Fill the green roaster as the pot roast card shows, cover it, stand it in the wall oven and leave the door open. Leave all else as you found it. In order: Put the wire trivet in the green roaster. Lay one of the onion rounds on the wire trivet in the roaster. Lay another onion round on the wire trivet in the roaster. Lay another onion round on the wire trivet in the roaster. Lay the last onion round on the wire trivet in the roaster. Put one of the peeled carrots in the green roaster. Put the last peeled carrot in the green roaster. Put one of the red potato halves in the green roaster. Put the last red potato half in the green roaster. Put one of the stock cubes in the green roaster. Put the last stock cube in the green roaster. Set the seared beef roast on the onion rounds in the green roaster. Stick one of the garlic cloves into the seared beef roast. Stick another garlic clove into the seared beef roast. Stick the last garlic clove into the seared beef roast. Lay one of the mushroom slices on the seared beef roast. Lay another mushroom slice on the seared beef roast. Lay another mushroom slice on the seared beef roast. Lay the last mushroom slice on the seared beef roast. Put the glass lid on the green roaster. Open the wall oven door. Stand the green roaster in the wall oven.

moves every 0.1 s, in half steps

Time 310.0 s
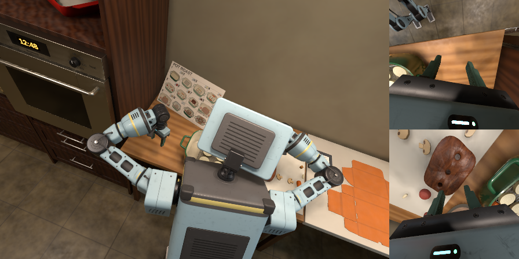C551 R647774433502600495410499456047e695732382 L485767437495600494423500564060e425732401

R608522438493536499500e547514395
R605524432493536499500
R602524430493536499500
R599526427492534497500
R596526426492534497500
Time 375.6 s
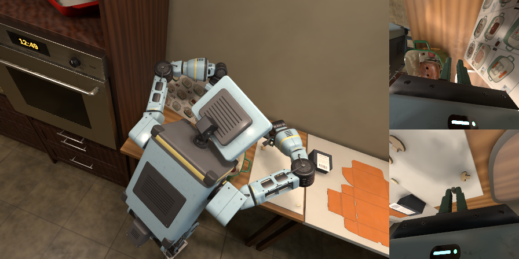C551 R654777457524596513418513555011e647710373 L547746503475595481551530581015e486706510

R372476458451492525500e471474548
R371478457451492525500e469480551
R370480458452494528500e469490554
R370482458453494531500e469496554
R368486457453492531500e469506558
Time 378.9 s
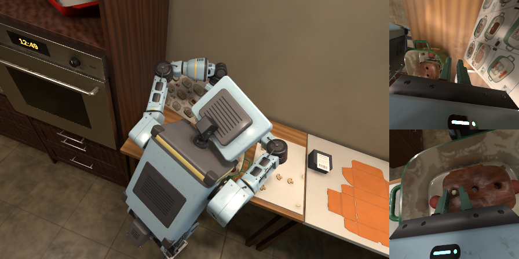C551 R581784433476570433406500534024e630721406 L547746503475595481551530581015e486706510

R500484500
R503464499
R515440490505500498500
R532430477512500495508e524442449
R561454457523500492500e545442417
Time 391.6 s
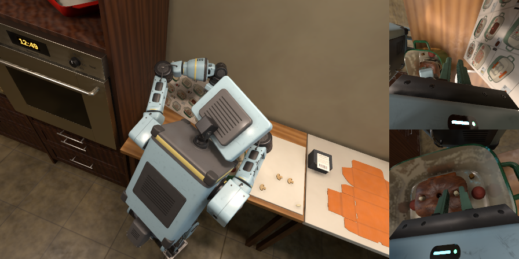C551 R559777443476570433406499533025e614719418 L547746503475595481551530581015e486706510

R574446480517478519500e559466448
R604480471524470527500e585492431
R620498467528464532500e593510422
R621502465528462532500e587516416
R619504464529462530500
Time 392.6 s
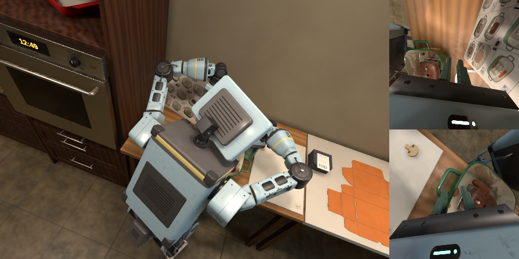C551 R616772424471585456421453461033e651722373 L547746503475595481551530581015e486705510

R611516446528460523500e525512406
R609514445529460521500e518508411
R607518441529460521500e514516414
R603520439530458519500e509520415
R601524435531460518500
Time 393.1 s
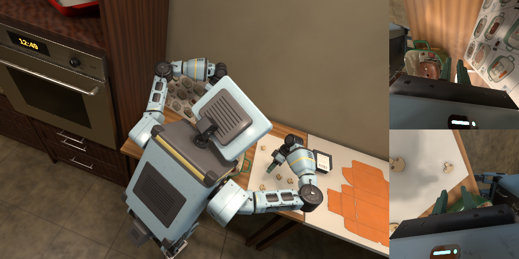C551 R645777409466589469452456424033e655726349 L547746503475595481551530581015e486706510

R598524432531460515500
R598526429531460515500
R596526428531460515500e494520441
R593528429532460513500e492514449
R592528428533460512500e494514462
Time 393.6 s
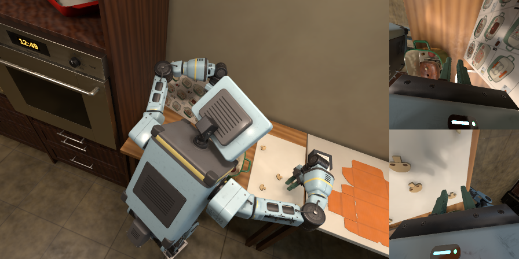C551 R671783390462591483489477403033e655733332 L547746503475595481551530581015e486706510

R589528428530462512500
R580524435528466511500
R558518455520474509500
R536510472511484504500
R518504489506492501500
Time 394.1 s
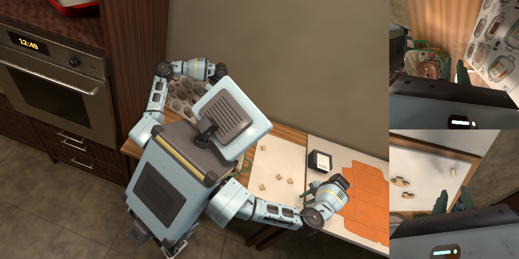C551 R689789376457590492515498401033e654736330 L547746503475595481551530581015e486705510

hold
hold
hold
hold
R502512501499500502497
R502526501499502506496
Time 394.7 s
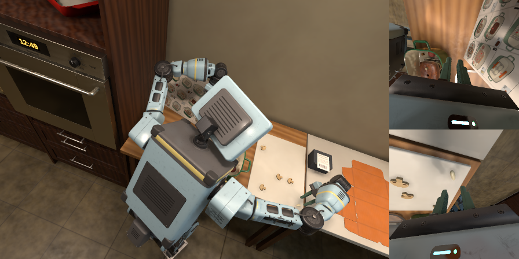C551 R690789375457590492517500401031e654737331 L547746503475595481551530581015e486705510

R502546501499502511497
R503558499498502512500
R503552499499502511497
R501534498499502506500
R501516498
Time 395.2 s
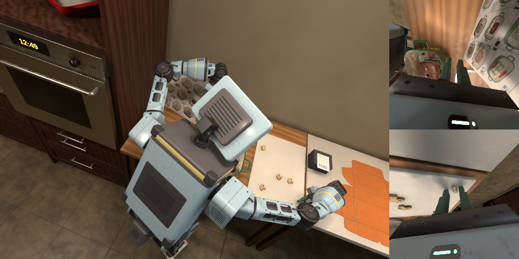C551 R691802375448585492515500401024e655743338 L547746503475595481551530581015e486705510

hold
R500500500500500500500
R499500502500500500497
hold
R500500500500500500497
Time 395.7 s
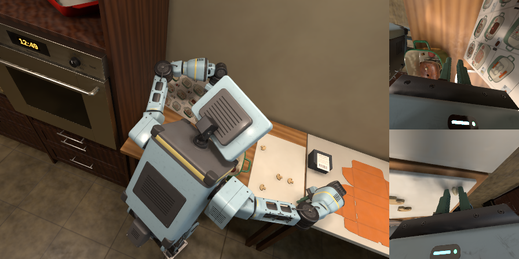C551 R691802375448585492515500401021e655743338 L547746503475595481551530581015e486705510

hold
R500500500500500500497
R500500500
R500500500500500500497
hold
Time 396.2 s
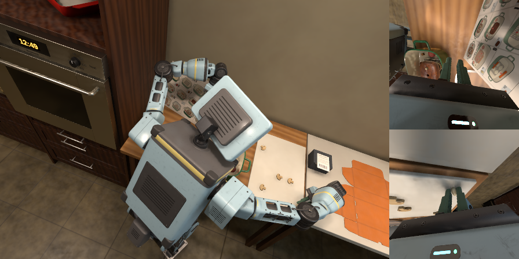C551 R691802375448585492515500401013e655743338 L547746503475595481551530581015e486705510

hold
hold
R500482500e501486498
R496462502497502501500e500480496
R480434511492508498500e499468481
R459418520483516493500
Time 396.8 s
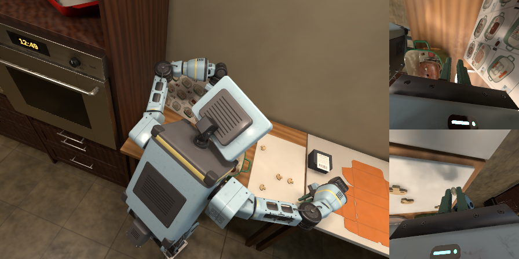C551 R689795376448585491512497401013e655739336 L547746503475595481551530581015e486706510

R430426534473526487500
R409446547465534485500
R396460554460540485500
R392466556459542484500e502478513
R391470558458542481500e504474530
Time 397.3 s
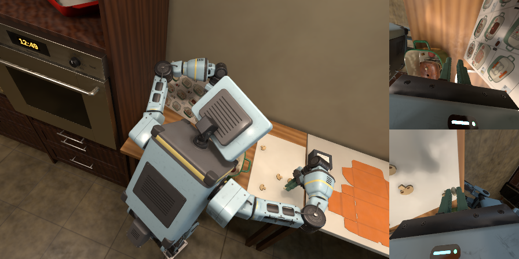C551 R663779389457587477475464410013e654732331 L547746503475595481551530581015e486706510

R392472556458540481500e506472542
R390474557461540480500
R388476556462542478500
R389478559463542477500
R388482560462542474500e493462593
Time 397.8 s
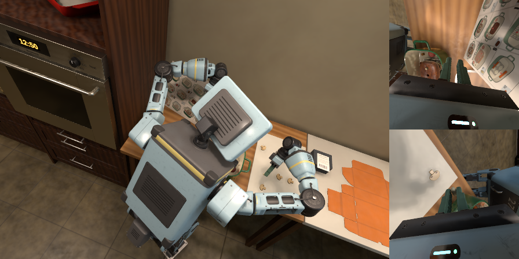C551 R633773404464584460437446444013e655725346 L547746503475595481551530581015e486706510

R388484560463542472500e486458602
R386486559464540470500e477462609
R387490558464540470500e467466615
R386488559465540469500e455460617
R387492558464538466500e443464617
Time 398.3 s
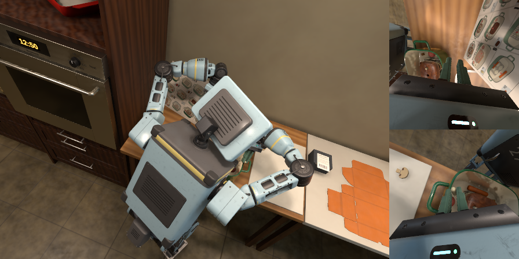C551 R603769419470578444410458490013e648714375 L547746503475595481551530581015e486706510

R387496558465538464500e429470621
R389498559466536462500e419476615
R389500559468536463500e411486608
R393510554469534466500e408498597
R407522546473530471500e416514583
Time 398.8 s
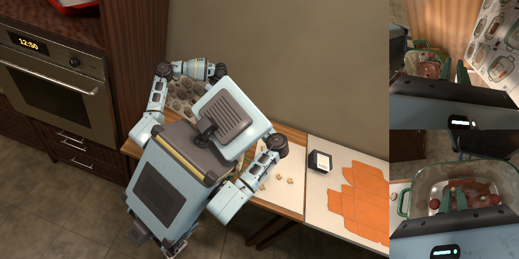C551 R574770434475567430404493528013e625709406 L547747503475595481551530581015e486706510

R443532528483518481500e447522553
R477536512493508492500e480522523
R498524503e495512509
hold
hold
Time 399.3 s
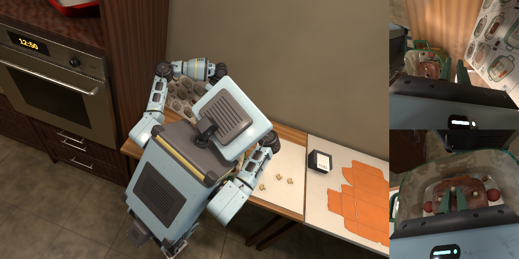C551 R569776437475565428406501533013e618713413 L547746503475595481551530581015e486705510

hold
R500514500
R499528502
R501532503
R502526501e507526504
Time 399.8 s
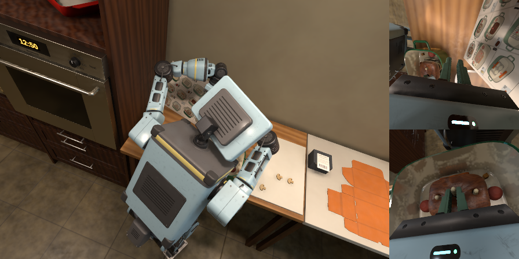C551 R569781437475565428406500534013e618716414 L547746503475595481551530581015e486706510

R500522500e512528500
R500516500e509524500
R500508500
hold
hold
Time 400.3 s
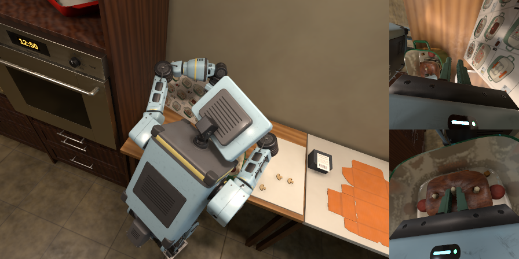C551 R569784437475565428406500533013e620721414 L547746503475595481551530581015e486706510

R500500500500500500511
hold
hold
hold
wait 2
R500486500
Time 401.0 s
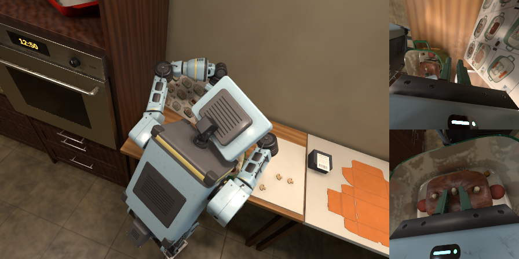C551 R569784437475565428406500533024e620721415 L547746503475595481551530581015e486706510

R503466499
R516440500503496502500
R535426499507492504540e511452476
R572444502513482505500e527464465
R606476503521474507500e542484459
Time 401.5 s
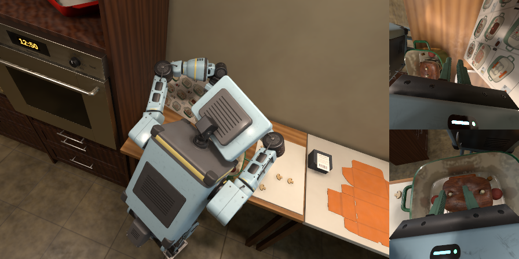C551 R580770437479570431403495524048e623712409 L547746503475595481551530581015e486705510

R624498501522468510500e549498454
R628502501525466509500e548500451
R626508500523466508500e543496448
R624510497523466508500e535486451
R624510492523466508500e536486445
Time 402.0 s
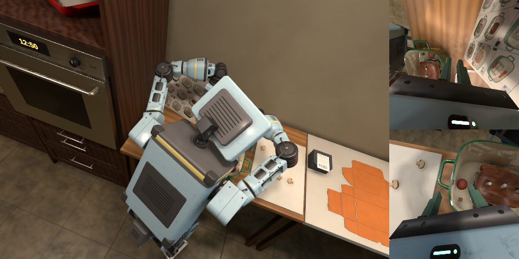C551 R611771437490581442401485495064e635711396 L547746503475595481551530581015e486706510

R624514488522466506500e540500442
R623520482522464506500e542510439
R619524476520462505500e540512433
R618524470521462503500e538510429
R616526465520462502500
